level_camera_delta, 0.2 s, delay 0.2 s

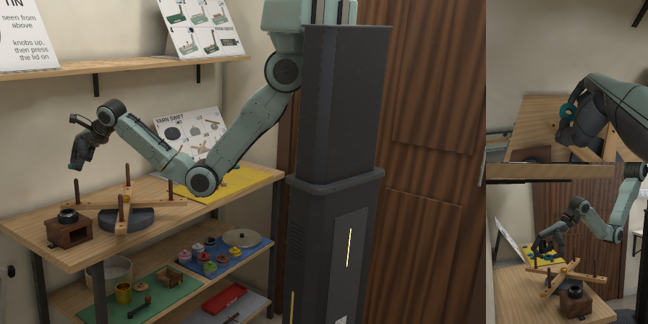R -546 482 1399, -37 91 -18, -44 0 90, 21, tips 22 28 129, 23 83 130, 8 53 79, -14 51 70. Base. Camera 1504, 1 30 95, 100 -2 0

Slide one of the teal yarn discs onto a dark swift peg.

R500530500499499501496t501502499i501496498m500500500r500500500 B500500500
